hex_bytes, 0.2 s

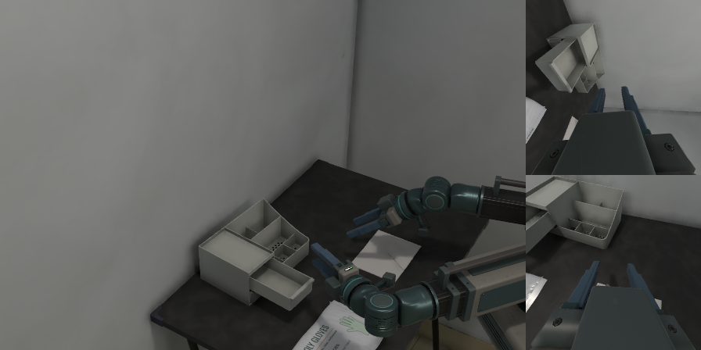R 229 1151 1451, -74 62 26, 37 5 93, 52. L 113 1034 1205, -45 13 88, -11 -99 9, 30. Camera 1244, 0 56 83, 100 1 0

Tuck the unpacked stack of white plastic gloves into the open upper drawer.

6169347136FE6BF87F5A38008008008008008009EE
